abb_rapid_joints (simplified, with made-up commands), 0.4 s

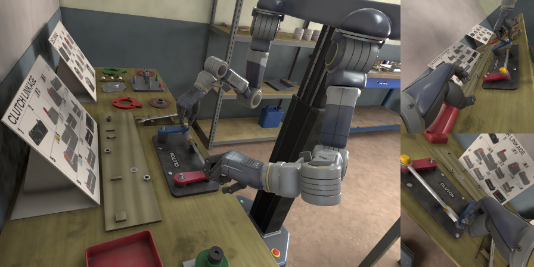R joints -56 6 35 113 -5 -81 3, 428 -60 73, 0 1 -100, 96 28 0, 4, tips 15 35 124, 15 62 125, 6 45 62, -10 43 56, -22 41 51. L joints 61 30 -27 80 79 -96 -73, 477 310 128, 26 -39 -89, -50 73 -46, 40, tips 15 -19 124, 24 -74 125, 6 -75 125, -10 -40 66, -22 -40 59. Torso joints 659. Base. Camera 741 694 527, -38 -77 -51, -92 36 15
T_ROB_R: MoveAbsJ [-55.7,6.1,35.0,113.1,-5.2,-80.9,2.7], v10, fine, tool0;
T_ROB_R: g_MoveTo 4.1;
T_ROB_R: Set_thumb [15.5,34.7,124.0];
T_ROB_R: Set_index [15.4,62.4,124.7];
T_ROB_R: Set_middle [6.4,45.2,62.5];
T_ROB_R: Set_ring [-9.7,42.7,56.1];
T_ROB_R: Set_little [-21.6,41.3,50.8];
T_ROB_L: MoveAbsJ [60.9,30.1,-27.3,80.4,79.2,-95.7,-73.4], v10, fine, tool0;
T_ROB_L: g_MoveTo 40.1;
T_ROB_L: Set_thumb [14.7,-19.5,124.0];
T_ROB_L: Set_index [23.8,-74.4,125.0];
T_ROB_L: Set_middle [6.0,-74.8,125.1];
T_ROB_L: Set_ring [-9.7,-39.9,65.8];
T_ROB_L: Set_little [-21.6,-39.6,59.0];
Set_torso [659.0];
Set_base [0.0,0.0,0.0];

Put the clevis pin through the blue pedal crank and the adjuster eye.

T_ROB_R: g_MoveTo 7.2;
T_ROB_R: Set_thumb [15.5,31.8,124.2];
T_ROB_R: Set_index [15.5,65.3,124.9];
T_ROB_R: Set_middle [6.4,45.3,62.5];
T_ROB_R: Set_ring [-9.9,42.6,56.0];
T_ROB_R: Set_little [-21.0,40.5,51.5];
T_ROB_L: g_MoveTo 40.0;
T_ROB_L: Set_thumb [14.9,-19.7,124.0];
T_ROB_L: Set_index [23.8,-73.9,125.0];
T_ROB_L: Set_middle [6.0,-75.6,125.0];
T_ROB_L: Set_ring [-9.7,-39.8,65.8];
T_ROB_L: Set_little [-21.0,-39.7,58.6];
Set_base [0.1,0.0,0.0];
